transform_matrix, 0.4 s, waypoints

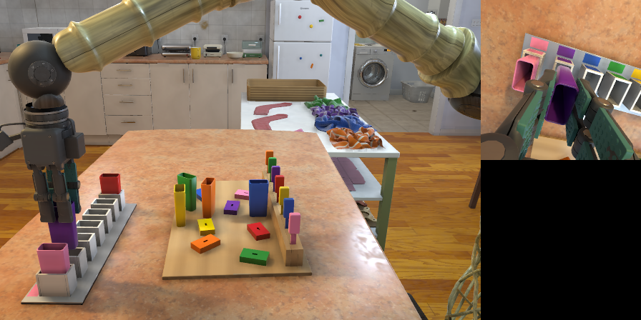R 920 -557 135, 0 -1 -100, -66 -75 0, 23. Base. Camera 1112 126 454, -62 -71 -34, -75 66 1
matrix: 0.750 -0.661 0.003 0.920 -0.661 -0.750 -0.007 -0.557 0.007 0.003 -1.000 0.135; gripper: 0.023
base: 0.000 0.000 0.000

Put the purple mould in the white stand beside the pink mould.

matrix: 0.750 -0.662 0.003 0.919 -0.662 -0.750 -0.007 -0.556 0.007 0.003 -1.000 0.103; gripper: 0.021
